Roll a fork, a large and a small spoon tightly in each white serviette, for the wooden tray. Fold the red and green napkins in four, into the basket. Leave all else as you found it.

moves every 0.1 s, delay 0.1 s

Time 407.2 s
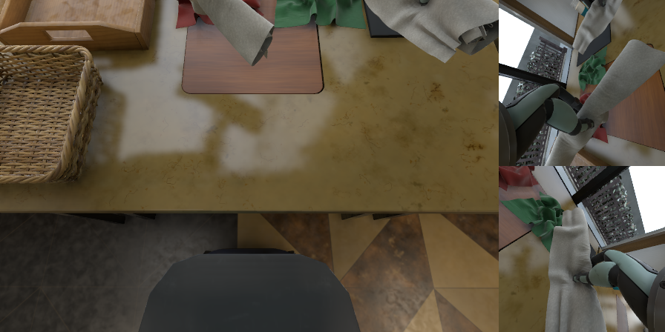C572 R570565336525597496516500599000t518545603i517560605m504541607e612554282 L485559340481596518430500428001t512473605i519461605m504459605e411546292 E500552

B511538499
B514547499
B516554499
B518558499
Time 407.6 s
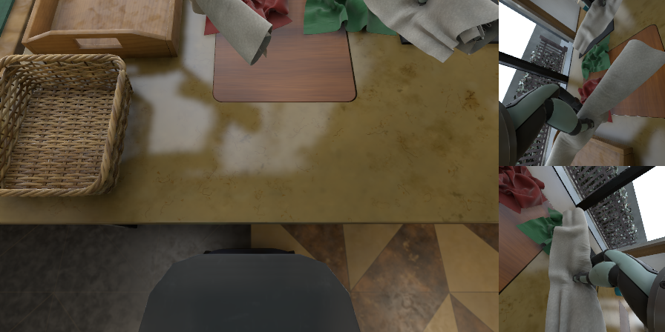C572 R570565336526597496516500599000t518545603i517560605m504541607e613554282 L485559340482597518431500428001t512473605i519461605m504459605e413546291 E500552

B519560499
B518560499
B517558499
L500497498500501500500 B516553499
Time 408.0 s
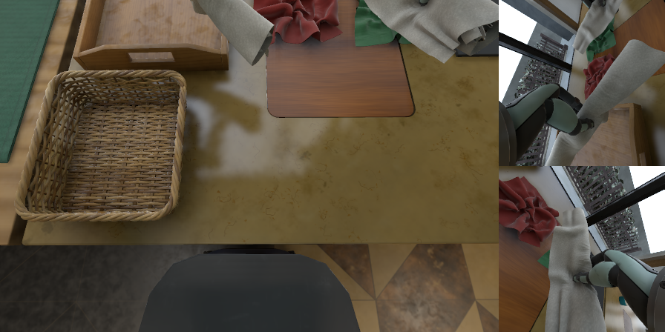C572 R571565336526597496516500599000t518545603i517560605m504541607e615554281 L485560340482597518430500428001t512473605i519461605m504459605e414545291 E500552

B514546499
B511536499
B508526499
B504514500
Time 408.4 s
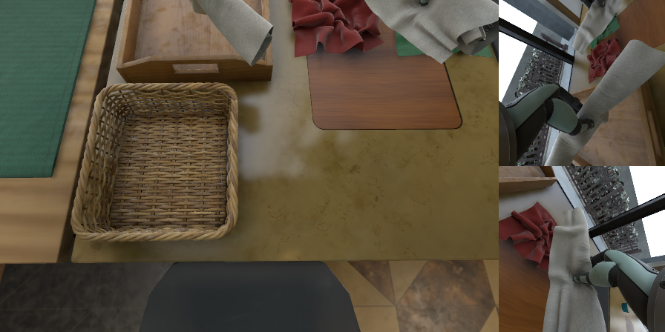C572 R571565335526596496516500599000t518545603i517560605m504541607e616554281 L486559340482597518430501429001t512473605i519461605m504459605e415545291 E500552

hold
hold
hold
L499499499
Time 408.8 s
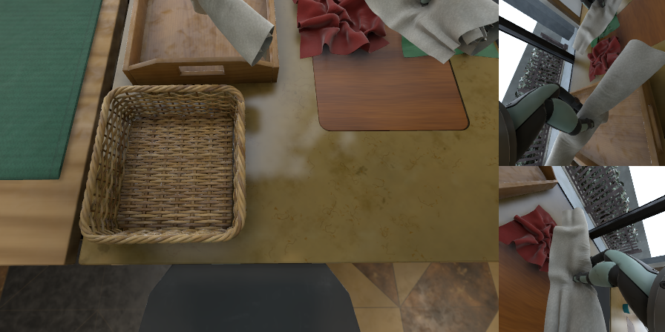C572 R570565336526597496516500599000t518545603i517560605m504541607e614554282 L485559340482597518430500429001t512473605i519461605m504459605e413546291 E500552

hold
hold
hold
hold
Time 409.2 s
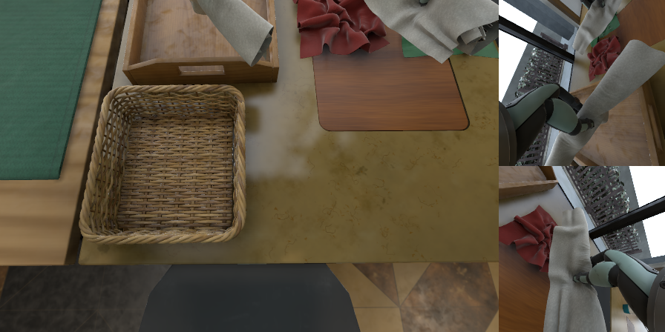C572 R570565336526597496516500599000t518545603i517560605m504541607e614554281 L485559340482597518430500429001t512473605i519461605m504459605e413545291 E500552

hold
hold
hold
hold
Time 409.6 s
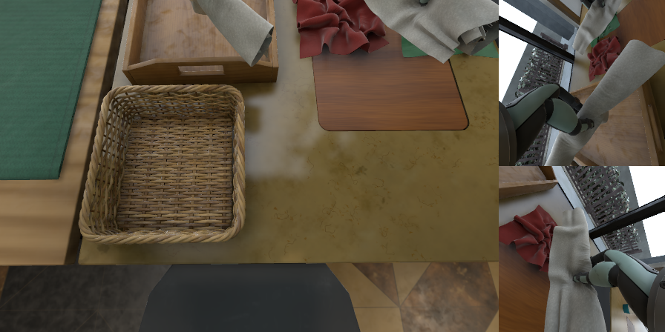C572 R570565336526597496516500599000t518545603i517560605m504541607e614554281 L485559340482597518430500429001t512473605i519461605m504459605e413546291 E500552

hold
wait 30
E500497
E500479
E500450
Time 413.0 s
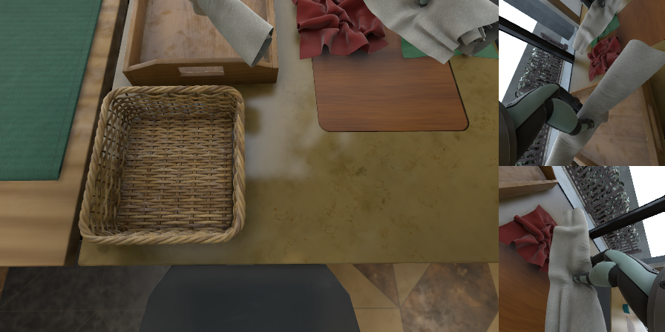C571 R570565335526597496516500599000t518545603i517560605m504541607e614554281 L485560339482597518430500429001t512473605i519461605m504459605e413546291 E500550

E500421
E500407
E500415
E500443
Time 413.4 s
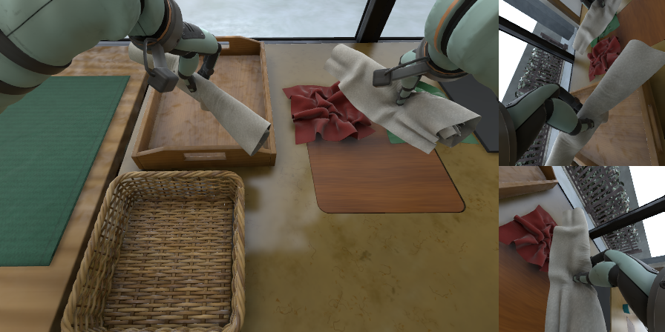C550 R570571330526597496516500599000t518545603i517560605m504541607e614560275 L485565333482597518430500429001t512473605i519461605m504459605e413551285 E500530

hold
hold
hold
hold
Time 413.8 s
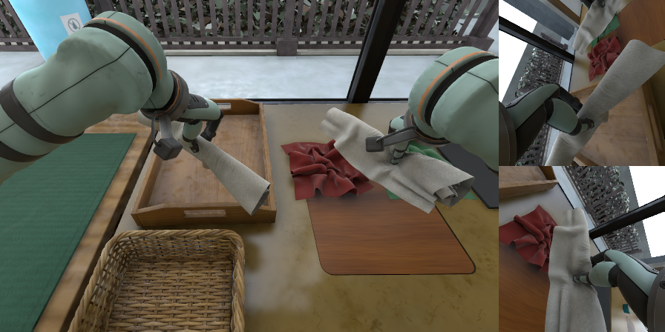C545 R570573328526597496516500599000t518545603i517560605m504541607e614562274 L485567332482597518430500428001t512473605i519461605m504459605e413553283 E500524

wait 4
L499498500500501500500
L493499506500506500500
L487500513500511500500
L484500516500513500500
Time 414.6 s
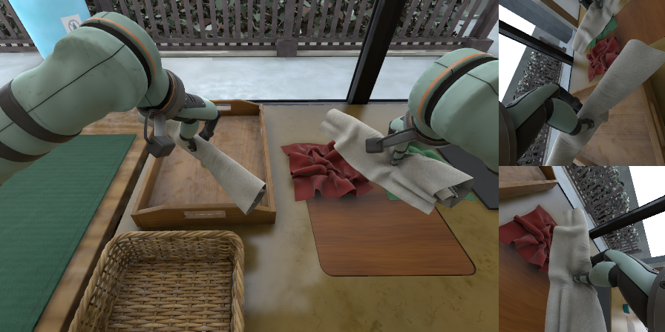C545 R570573328526597496516500599000t518545603i517560605m504541607e614562274 L482568335483597519424500435001t512473605i519461605m504459605e412555282 E500524

L484500516501513500500
L485500516501513500500
L485500516500513500500
L485500516500513500500
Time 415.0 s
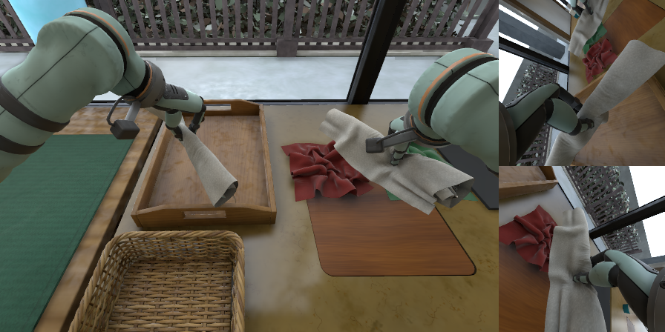C545 R570573328526597496516500599000t518545603i517560605m504541607e614562274 L476569343488597522413500451001t512473605i519461605m504459605e411559281 E500524

L485500516501514500500
L485500515501514500500
L486501515500513501500
L488503514500511501500
